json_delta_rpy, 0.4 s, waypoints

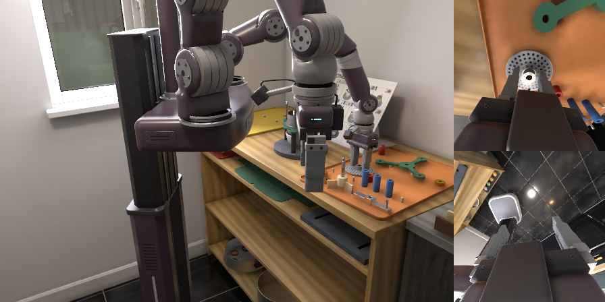R 275 -390 299, 0 0 -100, 0 -100 0, 94. L 508 262 30, 0 0 -100, 58 -81 0, 41. Base. Camera 213 -991 572, -13 92 -36, 99 12 -5

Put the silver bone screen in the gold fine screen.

{"right": {"position": {"x": -0.4, "y": -0.1, "z": 0.0}, "rotation": {"roll": 0.0, "pitch": -0.1, "yaw": 0.0}}, "left": {"position": {"x": -0.1, "y": -0.1, "z": -4.9}, "rotation": {"roll": 0.0, "pitch": -0.2, "yaw": 0.0}}, "base": {"forward": -0.1, "left": 0.2, "turn_left": 0.0}}
